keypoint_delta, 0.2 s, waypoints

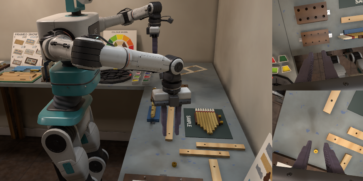R 114 516 877, 0 100 1, 99 0 11, 35. L 95 379 1467, 0 100 0, -13 0 -99, 24. Base. Camera 628, -1 37 93, 100 3 0

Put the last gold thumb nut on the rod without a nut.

R504514457502500488498500509 L500500500 B500500500
